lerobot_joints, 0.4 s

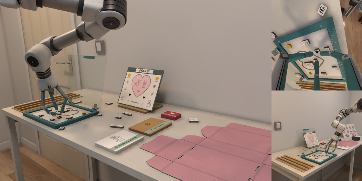R joints 14 80 -52 137 -152 66 167, 329 -310 51, 43 -8 -90, 16 99 -1, 25, tips 0 -19 199, 17 9 200, -17 10 200. Torso joints 498. Base. Camera -802 -563 394, 97 -10 -23, -11 -99 -4
{"j1.pos": 13.9, "j2.pos": 80.3, "j3.pos": -52.0, "j4.pos": 137.2, "j5.pos": -152.1, "j6.pos": 65.6, "j7.pos": 166.7, "grip.pos": 14, "thumb_x.pos": 0.0, "thumb_y.pos": -18.8, "thumb_z.pos": 199.2, "index_x.pos": 16.6, "index_y.pos": 9.1, "index_z.pos": 199.9, "middle_x.pos": -16.5, "middle_y.pos": 9.6, "middle_z.pos": 199.8, "t1.pos": 497.6, "forward.pos": 0.0, "left.pos": 0.0, "turn_left.pos": 0.0}

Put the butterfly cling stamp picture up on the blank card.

{"j1.pos": -4.8, "j2.pos": 81.3, "j3.pos": -35.9, "j4.pos": 139.7, "j5.pos": -155.1, "j6.pos": 64.9, "j7.pos": 173.0, "grip.pos": 14, "thumb_x.pos": 0.0, "thumb_y.pos": -18.3, "thumb_z.pos": 199.2, "index_x.pos": 16.8, "index_y.pos": 9.0, "index_z.pos": 199.9, "middle_x.pos": -16.6, "middle_y.pos": 9.7, "middle_z.pos": 199.8, "t1.pos": 497.3, "forward.pos": -0.2, "left.pos": 0.1, "turn_left.pos": 0.0}
